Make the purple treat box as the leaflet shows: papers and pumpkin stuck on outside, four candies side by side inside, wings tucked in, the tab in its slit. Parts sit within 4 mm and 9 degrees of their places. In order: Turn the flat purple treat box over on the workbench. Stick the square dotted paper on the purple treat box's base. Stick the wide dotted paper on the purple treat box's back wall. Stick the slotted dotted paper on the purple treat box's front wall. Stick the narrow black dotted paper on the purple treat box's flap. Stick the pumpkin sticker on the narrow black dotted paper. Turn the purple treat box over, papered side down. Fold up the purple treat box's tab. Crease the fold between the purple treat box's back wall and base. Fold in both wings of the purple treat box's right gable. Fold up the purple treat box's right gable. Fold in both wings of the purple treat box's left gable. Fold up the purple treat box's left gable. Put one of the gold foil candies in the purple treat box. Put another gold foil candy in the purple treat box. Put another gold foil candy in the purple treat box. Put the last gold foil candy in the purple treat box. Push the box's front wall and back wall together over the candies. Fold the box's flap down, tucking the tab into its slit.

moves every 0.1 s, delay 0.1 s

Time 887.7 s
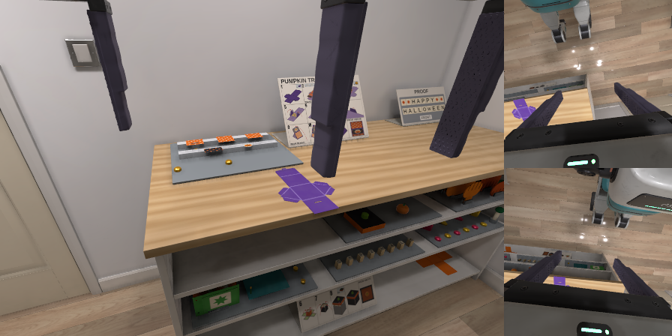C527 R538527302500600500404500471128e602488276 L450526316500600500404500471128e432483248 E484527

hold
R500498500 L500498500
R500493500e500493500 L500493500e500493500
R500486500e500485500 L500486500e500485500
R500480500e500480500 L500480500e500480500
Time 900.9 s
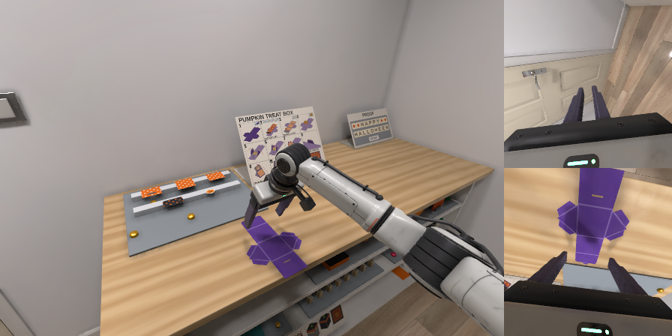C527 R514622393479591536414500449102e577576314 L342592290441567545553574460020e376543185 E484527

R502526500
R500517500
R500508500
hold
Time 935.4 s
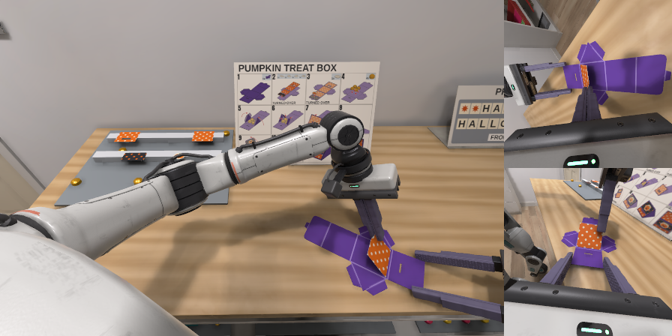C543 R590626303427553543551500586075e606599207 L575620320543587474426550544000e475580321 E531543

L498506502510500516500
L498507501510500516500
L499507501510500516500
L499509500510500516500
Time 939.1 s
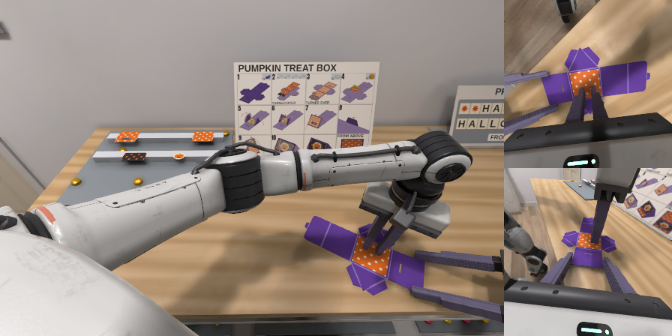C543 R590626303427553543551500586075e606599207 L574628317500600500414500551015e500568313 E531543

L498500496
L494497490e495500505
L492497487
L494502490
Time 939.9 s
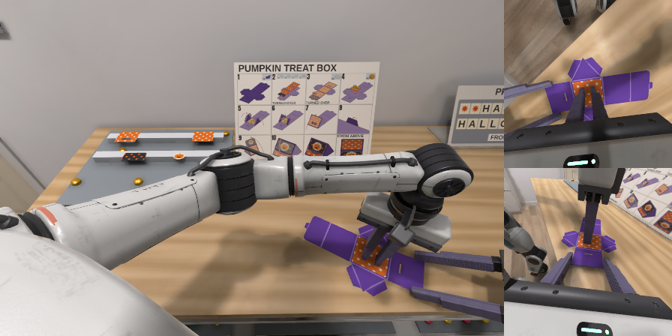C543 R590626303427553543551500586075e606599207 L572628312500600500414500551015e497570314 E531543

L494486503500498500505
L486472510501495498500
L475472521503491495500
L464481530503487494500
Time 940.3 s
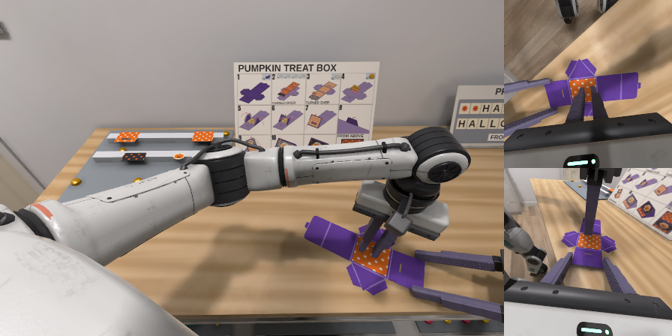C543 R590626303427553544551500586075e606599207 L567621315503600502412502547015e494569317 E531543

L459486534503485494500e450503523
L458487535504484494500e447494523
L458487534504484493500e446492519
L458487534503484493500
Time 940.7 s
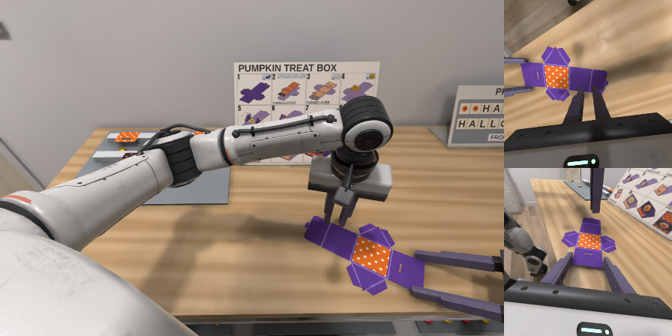C543 R590626303427553543551500586075e606599207 L547614331513598511403510523020e467568329 E531543

L458489534503485494500
L458490535504485494500
L457491535504485494500
L457493535503486494500
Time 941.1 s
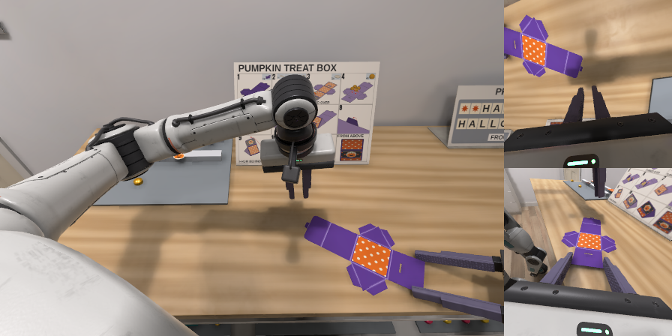C543 R590626303427553543551500586075e606599207 L531609344519596519402519504020e450568330 E531543

L457495536503487495500e452492494
L458496535504487494500
L464497530504486493500
L470499525505485493500e469502487
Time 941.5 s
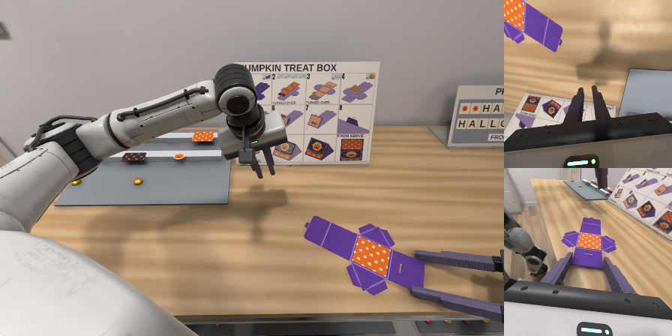C543 R590626303427553543551500586075e606599207 L511607361524592530406530483020e424566326 E531543

L474500522505484493500
L476500519505484492500
L477500519506484492500
L477501519506483492500
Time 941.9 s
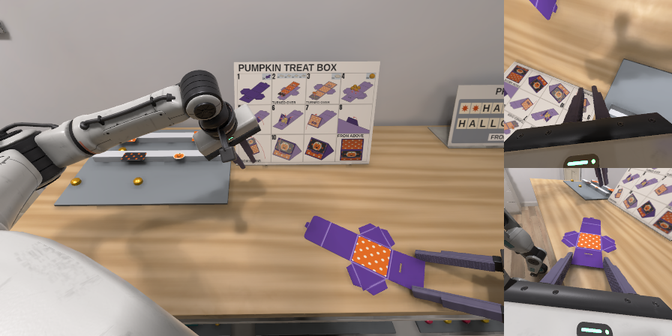C543 R590626303427553543551500586075e606599207 L502607368526587541415541466020e415566322 E531543

L477501519505483492500
L477501520506484492500
L476501520506484492500
L475501520506484492500
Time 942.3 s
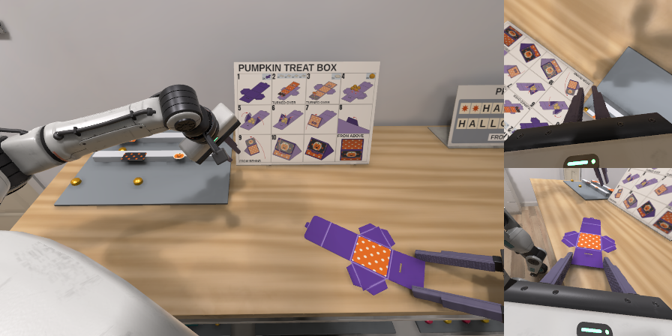C543 R590626303427553543551500586075e606599207 L491607377524580555432554451020e406564316 E531543

L475502520505484492500
L475502521505484491500
L475502521506483491500
L474503521506483492500
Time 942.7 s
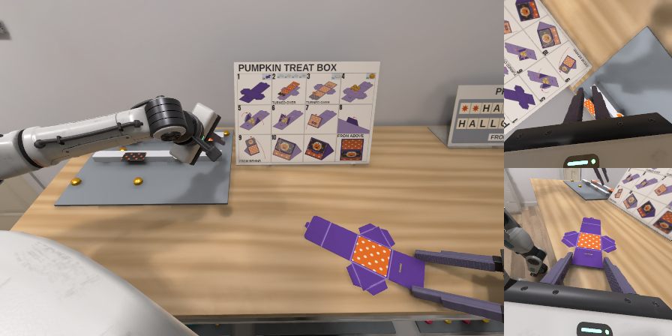C543 R590626303427553543551500586075e606599207 L480608386519572566453566442020e399561311 E531543

L474503522506484492500
L474504522505484492500
L473504522505483492500e498499498
L473504522506483492500
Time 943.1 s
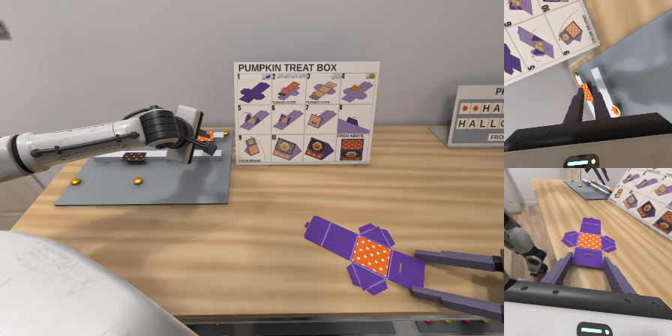C543 R590626303427553543551500586075e606599207 L469610395510565576477575438020e397561309 E531543

L473503522506484492500
L476504520505485492500
L485502512503490495500
L495500504
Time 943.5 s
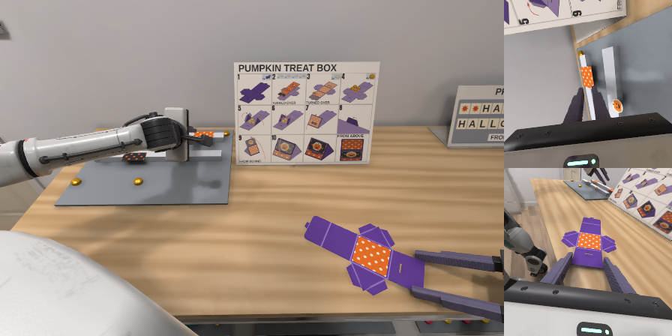C543 R590626303427553543551500586075e606599207 L458611404499558581501581442020e397563308 E531543

hold
L500500500
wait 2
L498510505
L497519511e506518498
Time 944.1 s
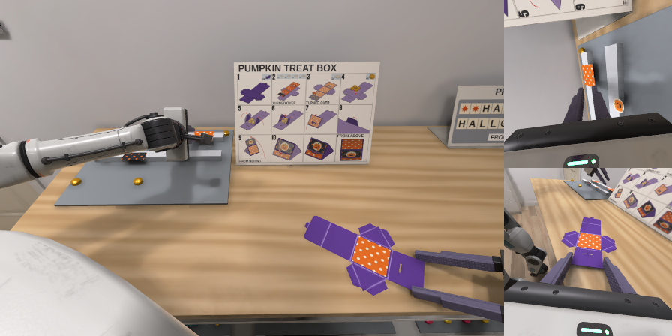C543 R590626303427553543551500586075e606599207 L458611405498558582501582442020e397564308 E531543

L498521514e509524497
L499516514e510522498
L499511514e510519499
L500509513e510519498
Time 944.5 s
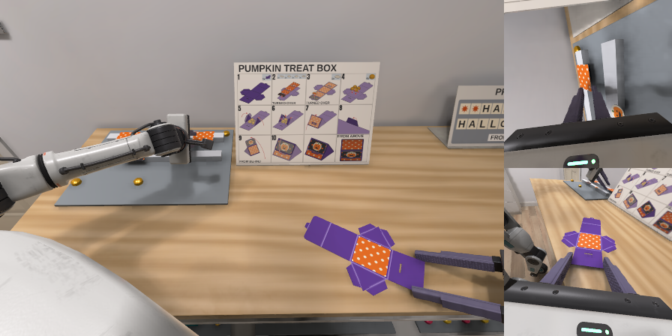C543 R590626303427553543551500586075e606599207 L457620411498558582501582442020e402574307 E531543

L500506508
hold
hold
hold
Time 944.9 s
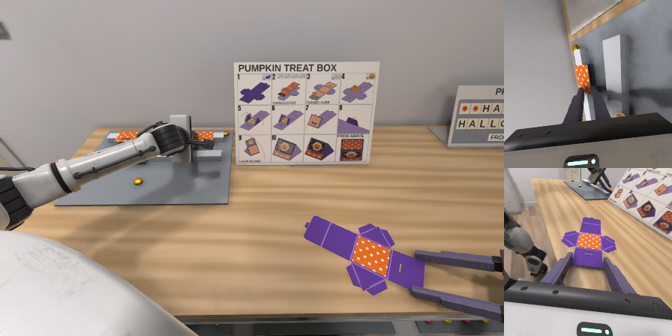C543 R590626303427553543551500586075e606599207 L457622414498558582501582442020e404577307 E531543

L500498500500500500480
L500497500e501504498
hold
L500500500
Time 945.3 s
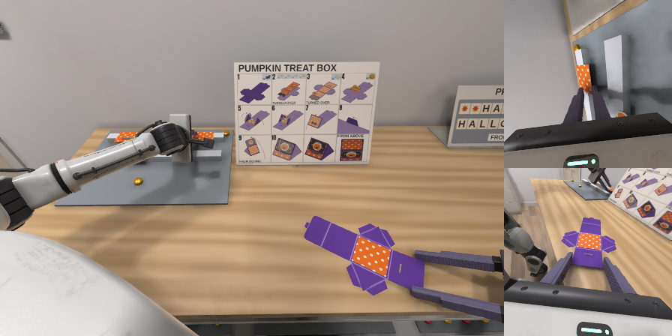C543 R590626303427553543551500586075e606599207 L457621414498558582501582442019e404578307 E531543

hold
L500500500500500501500
L500500500500500505500e505506501
L500499500500500509500e509508503
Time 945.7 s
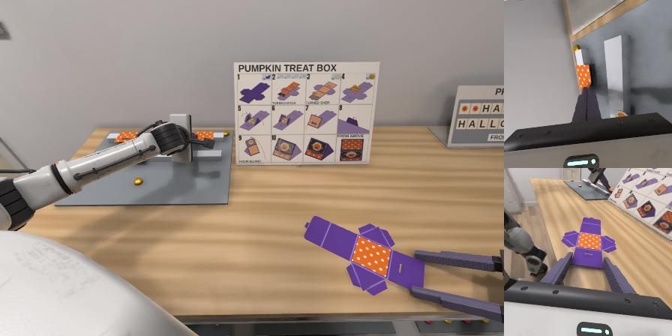C543 R590626303427553543551500586075e606599207 L457620414496557582498582443000e405579307 E531543

L500498500500500512500
L500497500500500512500
L500495500500500508500
L500491500500500502500
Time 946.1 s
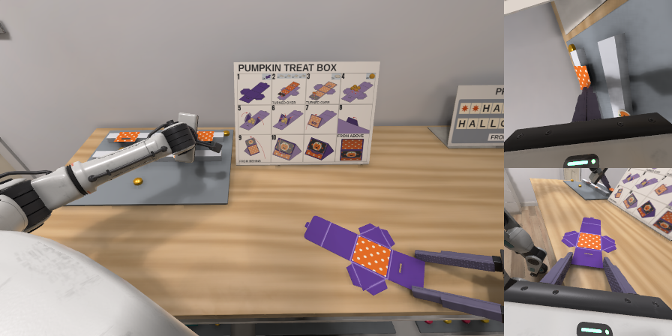C543 R590626303427553543551500586075e606599207 L457620414488557582486580442000e408580309 E531543

L499482500500500492500
L499476500501500486500
L500487500500500489500
hold
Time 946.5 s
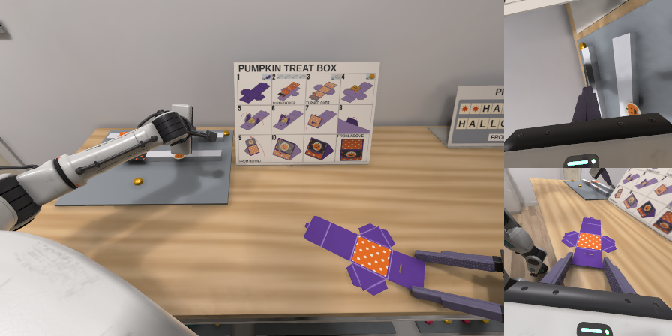C543 R590626303427553543551500586075e606599207 L457613414495558582497582442000e405577308 E531543

hold
hold
L505497480496506502500
L510494460491513504500
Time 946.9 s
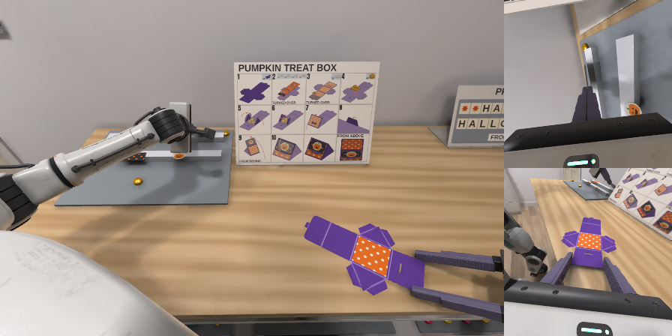C543 R590626303427553543551500586075e606599207 L457613413496558581496581442000e405577308 E531543

L512493453489515504500e472463492
L513494454489515504500e477461494
L514496455489515504500
L516495456488515504500
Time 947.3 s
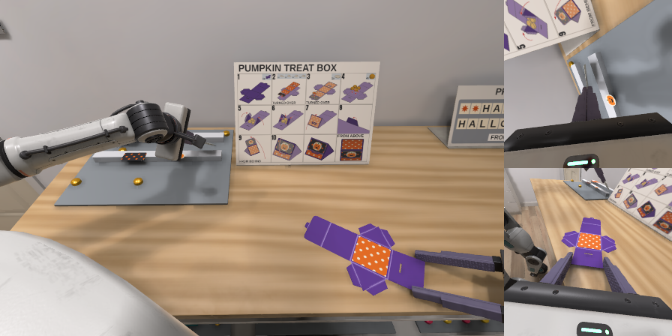C543 R590626303427553543551500586075e606599207 L463609391510571570475570433000e392559304 E531543

L517496458488515504500
L518496460488515504500
L519496462488515504500
L520496464489515503500
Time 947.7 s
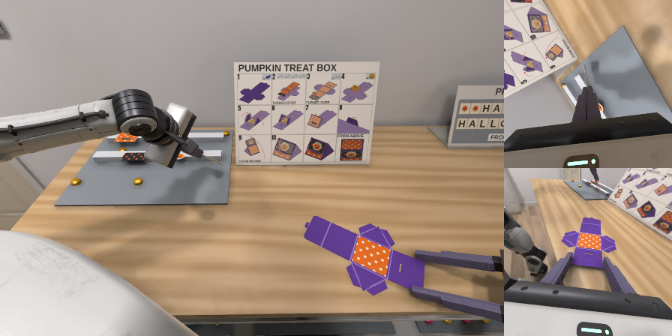C543 R590626303427553543551500586075e606599207 L471607373519583553456555429000e391553304 E531543

L522498466489515503500
L523498468489515504500
L525499470491516503500
L526499471493517500500
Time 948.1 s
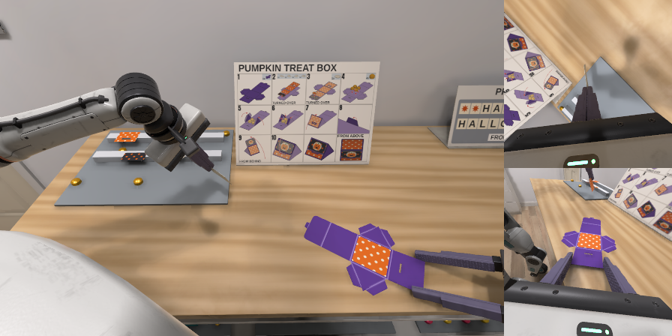C543 R590626303427553543551500586075e606599207 L479606361524590537440544433000e394558307 E531543

L527500473496517497500
L528500475499517496500
L530501477500518495500
L532500479500518494500
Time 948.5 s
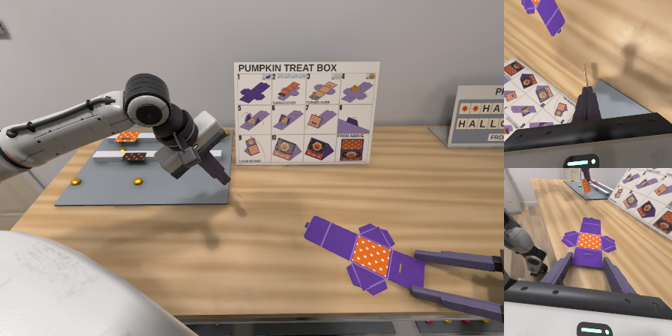C543 R590626303427553543551500586075e606599207 L491606349535590525426544449000e398563309 E531543

L533501481500518494500
L534502483500517494500
L536503485500517494500
L537503488500518494500
